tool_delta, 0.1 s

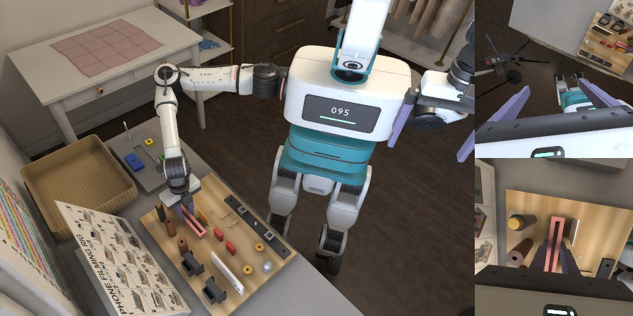R -189 1007 631, 0 100 0, 75 0 66, 29. L 398 516 490, 0 100 0, -95 0 32, 128. Base. Camera 1052, -1 75 67, 100 1 0

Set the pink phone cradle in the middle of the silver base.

R500500477500500500495 L500500500
